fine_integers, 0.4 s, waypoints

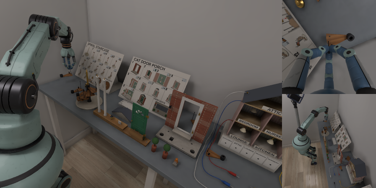R 473 468 924, 0 0 -100, -51 86 0, 0, tips 0 -8 146, 6 4 146, -7 4 146. Base. Camera -152 -559 1418, 73 44 -52, 57 -82 10
47310,46766,92392,8340,-30271,9,8,0,-827,14590,640,367,14635,-743,410,14586,0,0,0

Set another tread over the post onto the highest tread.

49563,34832,100336,4780,-30948,-55,0,0,-13,14158,-405,-205,13989,281,-142,13968,0,9,-1
